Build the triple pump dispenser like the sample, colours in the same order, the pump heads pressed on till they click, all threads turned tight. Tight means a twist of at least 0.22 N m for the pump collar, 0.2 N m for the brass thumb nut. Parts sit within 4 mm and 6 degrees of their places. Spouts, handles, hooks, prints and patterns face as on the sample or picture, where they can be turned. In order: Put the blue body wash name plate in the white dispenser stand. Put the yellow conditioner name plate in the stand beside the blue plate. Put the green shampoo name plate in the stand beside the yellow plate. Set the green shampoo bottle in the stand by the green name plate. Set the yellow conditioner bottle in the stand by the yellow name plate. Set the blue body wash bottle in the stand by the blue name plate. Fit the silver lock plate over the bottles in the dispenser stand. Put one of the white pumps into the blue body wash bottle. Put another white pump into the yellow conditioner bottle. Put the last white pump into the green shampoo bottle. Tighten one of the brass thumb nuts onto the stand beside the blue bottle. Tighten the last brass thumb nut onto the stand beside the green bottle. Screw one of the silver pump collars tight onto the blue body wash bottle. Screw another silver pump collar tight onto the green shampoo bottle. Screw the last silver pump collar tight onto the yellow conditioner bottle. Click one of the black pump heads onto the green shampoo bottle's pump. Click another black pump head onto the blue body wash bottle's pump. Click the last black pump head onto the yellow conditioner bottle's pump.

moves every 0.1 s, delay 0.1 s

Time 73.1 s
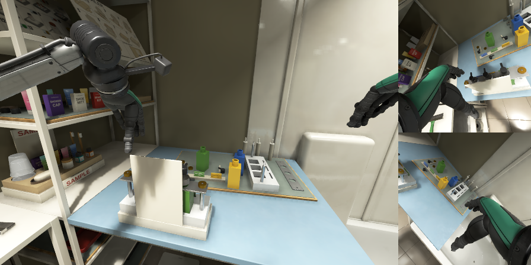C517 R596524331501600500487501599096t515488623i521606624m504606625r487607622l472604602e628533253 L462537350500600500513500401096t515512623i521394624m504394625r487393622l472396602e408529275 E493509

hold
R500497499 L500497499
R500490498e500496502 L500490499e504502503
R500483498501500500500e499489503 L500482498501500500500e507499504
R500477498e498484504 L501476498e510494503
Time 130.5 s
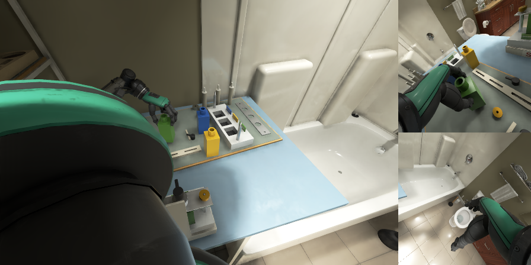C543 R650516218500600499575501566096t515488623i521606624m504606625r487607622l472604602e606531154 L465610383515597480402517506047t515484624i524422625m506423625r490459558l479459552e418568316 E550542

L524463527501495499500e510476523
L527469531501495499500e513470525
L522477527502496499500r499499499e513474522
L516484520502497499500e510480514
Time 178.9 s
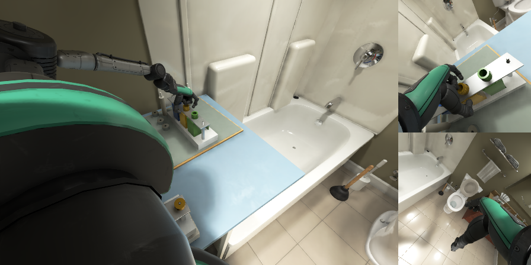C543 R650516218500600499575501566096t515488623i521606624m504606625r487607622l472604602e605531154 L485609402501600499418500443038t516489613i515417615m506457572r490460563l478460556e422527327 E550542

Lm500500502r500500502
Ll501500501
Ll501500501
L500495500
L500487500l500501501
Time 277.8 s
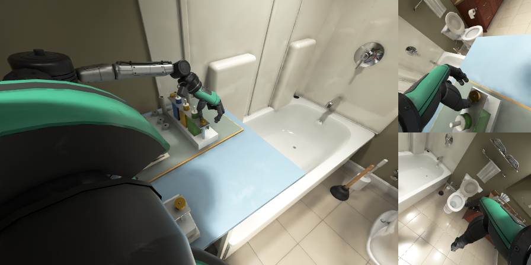C543 R650515218500600499575501566096t515488623i521606624m504606625r487607622l472604602e606531155 L511605380500600502400500502042t512484625i524427625m506427625r490460566l478461559e424539331 E550542

L506499489t507491499
L503500487t508493500
L499500487t509498501
L495501489t509502501
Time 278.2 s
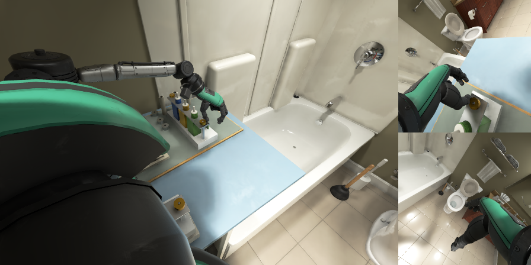C543 R650515218500600499575501566096t515488623i521606624m504606625r487607622l472604602e605531155 L513605377500600502400500503030t512472623i524427625m506427625r490460566l478461559e424539330 E550542

L492500493t504504501
L490500496t501506501
L490500499t499506501
L490501502t497508501
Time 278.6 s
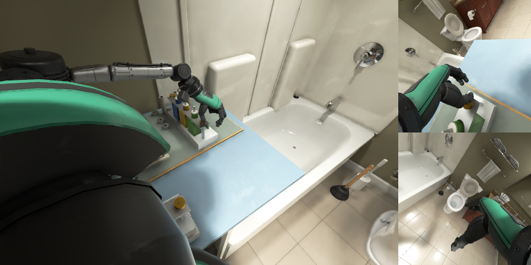C543 R650515218500600499575501566096t515488623i521606624m504606625r487607622l472604602e606531155 L511605373500600502400500502030t521472624i524427625m506427625r490460566l478461559e421538329 E550542

L492501505t495507501
L493500508t494506500
L494500511t492507500
L496500513t490508500
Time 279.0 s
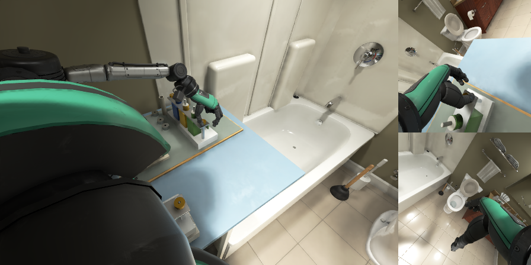C543 R650515218500600500575501566096t515488623i521606624m504606625r487607622l472604602e605531155 L508605374500600502400500502033t522475624i524427625m506427625r490460566l478461559e420537328 E550542

L500500514t487509500
L502500515t485507500
L500500516t484504500
L495500516
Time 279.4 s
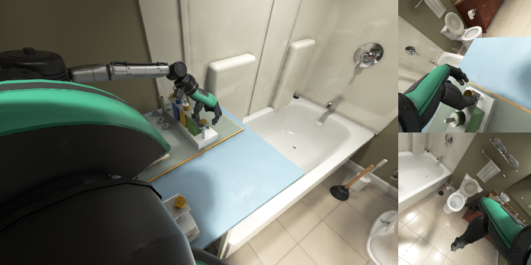C543 R650515218500600500575500566096t515488623i521606624m504606625r487607622l472604602e606531156 L507605378500600501400500502040t527483624i524427625m506427625r490460566l478461559e422538330 E550542

L492501500t490496499
L489501487t502495500
L492499487t505495500
L496499494t507496501
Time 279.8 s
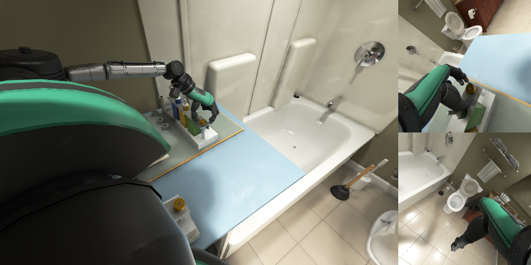C543 R650515218500600499575501566096t515488623i521606624m504606625r487607622l472604602e605531154 L504606378500600502400500502040t509482624i524427625m506427625r490460566l478461559e420537326 E550542

hold
Lt501499500
hold
hold
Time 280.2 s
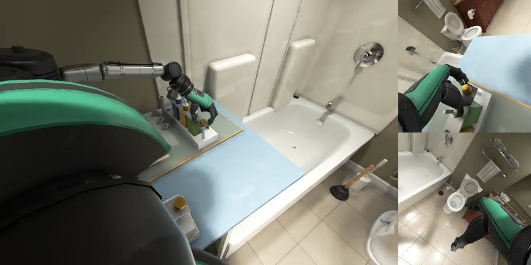C543 R650515218500600499575501566096t515488623i521606624m504606625r487607622l472604602e606531155 L503606377500600502400500502036t515478625i524427625m506427625r490460566l478461559e419537326 E550542

L500499499500489500500t500499500i499501500m500501500e495500496
L500499500499477500500t500494499i499503499m500503499r500500499l501500499
L500499500500472500500t501489498i499505499m500505498r500500497l501500497
L500499499500474500500t500499500i500502500m500502500r500500501l500501500
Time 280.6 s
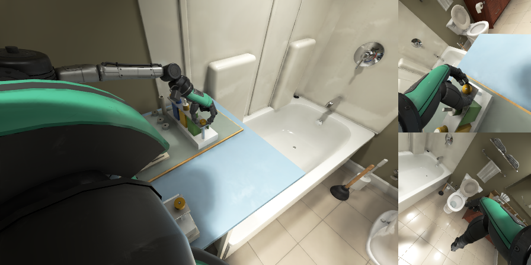C543 R650515218500600499575501566096t515488623i521606624m504606625r487607622l472604602e606531155 L503605377500600501401500486033t515477624i523428625m506429625r490460566l479461559e417536324 E550542

L501499499500484499500t500501500r500500501l500500501
Lt500496499i500502500m500502500r500500499l500499500
Lt501488497i500505499m500506498r500500497l501500497
Lt500503501i501500500m500499500r500500501l500500501
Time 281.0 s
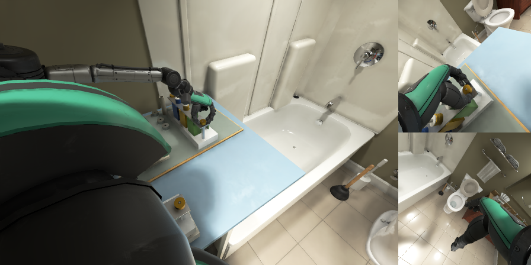C543 R650515218500600499575501566096t515488623i521606624m504606625r487607622l472604602e606531155 L503605377500600502408501462027t515473623i523431625m506431625r490460565l479461559e415534322 E550542

Lt499505502
Lt499507502i500497501l500500502
L500500500500500501500t500499501i500501501m500502501
Lt500493499i500504500m500504500
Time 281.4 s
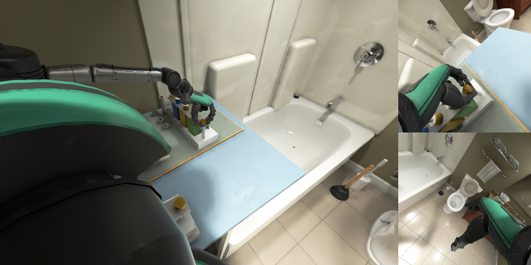C543 R650515218500600499575501566096t515488623i521606624m504606625r487607622l472604602e606531155 L503605377500600502408501462030t515476625i524431625m506431625r490460566l479461559e415534322 E550542

Lt500491499i500506500m500505500
Li500506500m500505500
Lt500500499i500505500m500504500
Lt500501500i500501500m500505500
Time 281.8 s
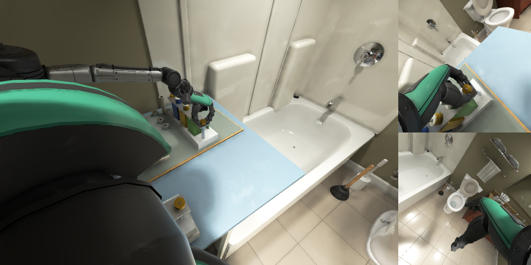C543 R650515218500600499575501566096t515488623i521606624m504606625r487607622l472604602e606531155 L503605377500600501408500462020t515471625i524436626m506436625r490460566l479461559e415534322 E550542

Lt501491498i499505498m500503499
Lt503476493i498511496m500507496r500500498l500500498
Lt504466486i497516494m499512493r500500497
Lt504468487r500500497l501500497
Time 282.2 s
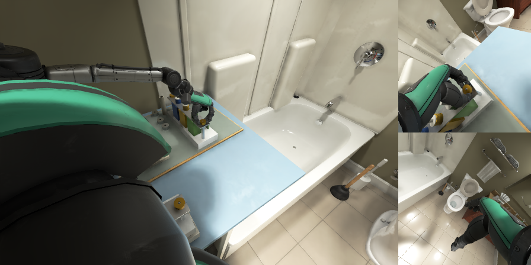C543 R650515218500600499575501566096t515488623i521606624m504606625r487607622l472604602e606531155 L503605377499600501408500462017t515470624i524437625m506439625r490460565l479461559e415534322 E550542

L500499500500501500500i497517494r500500497
L501499500500506500500m500512495r500500497l501499498
L500499500500513500500r500500497l500500498
L500499500500523500500
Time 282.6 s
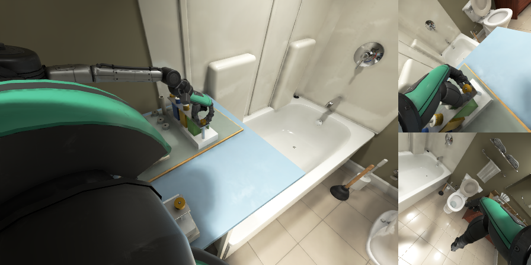C543 R650515218500600499575501566096t515488623i521606624m504606625r487607622l472604602e606531155 L503605377499600501407500464016t514469624i524437626m505439624r490460562l479461556e415534322 E550542

L500500500500533500500t503469487r500499497l500500498
L500500500500540500500t502467485i497520492m500512494l500499498
L501499499500543500500t500466484i497521492m501513494r500499498l500499498
L501499498500545500500t497467485m501512494r499499498l500499498
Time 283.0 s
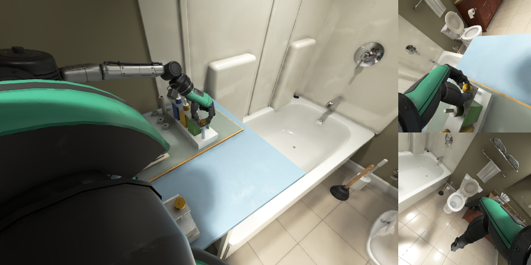C543 R650515218500600499575501566096t515488623i521606624m504606625r487607622l472604602e606531155 L503605377500600502400500509014t520467624i524436626m505441624r490459558l479460553e420537327 E550542

L500499498500546500500t495467484
L500499497500546500500t492467485m500510495r500499499l500499499
L499499496500545501500e536509519
L498499496500542501500t487468484i495522491r500499499e535507516
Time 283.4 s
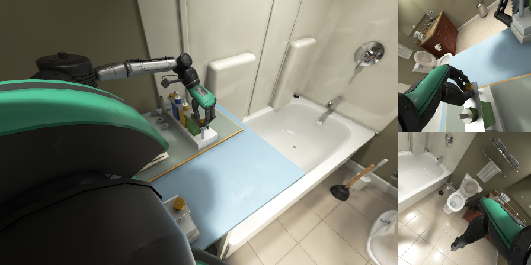C543 R650515218500600499575501566096t515488623i521606624m504606625r487607622l472604602e605531154 L503606377501600501427500569011t526466624i525436626m505444623r490458556l478459551e433543336 E550542

L498499497500538501500e531505512
L497499497501529501500t481469485i496525490m501504496
L496499497501521501500
L496499497501517501500i500522492m501501498
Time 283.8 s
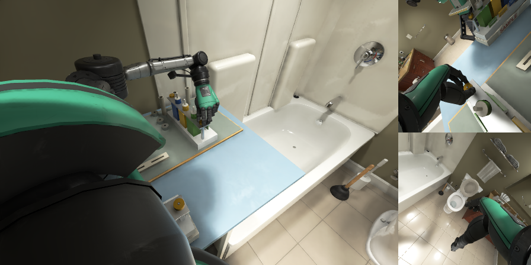C543 R650515218500600499575501566096t515488623i521606624m504606625r487607622l472604602e605531154 L504606377502600500471501596006t532463622i521435626m505449622r490457556l478458551e445546341 E550542

L495499498501515501500
L495498498502510501500t487470486i500525492m501506496
hold
Lt486471486i495526491m500507495
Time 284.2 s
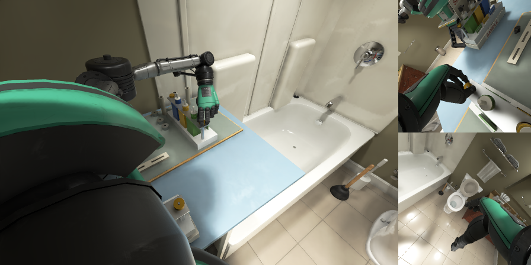C543 R650515218500600499575501566096t515488623i521606624m504606625r487607622l472604602e605531154 L504606376502600499490501600003t535460621i525435626m505450622r490457556l478458551e449546343 E550542

Lt485470486i495526491m500507495
Lt490471486
Lt488481492i498519494m501500498r500501502l500501501
Lt486504502i500504498m501487502r500501504l500501503
